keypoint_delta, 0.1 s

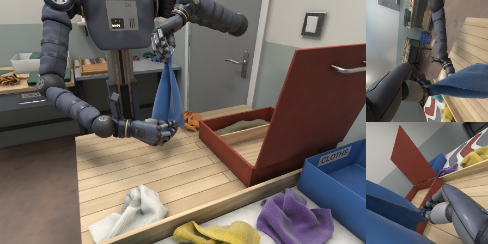R -33 362 679, 76 14 64, 64 0 -77, 0, tips 14 40 125, 22 49 125, 2 47 125, -12 47 122, -28 49 109. L -52 155 736, 16 82 -55, 96 0 28, 0, tips 13 -43 123, 22 -48 125, 5 -51 127, -12 -47 122, -28 -49 109. Base. Camera 1304, 0 46 89, 100 -1 0

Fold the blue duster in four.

R500500500497500504503500497t505538480i496479490m503491495r500500500l500500500 L500500500500500500500500500t507467482i496520490m500514492r500500500l500499500 B500500500
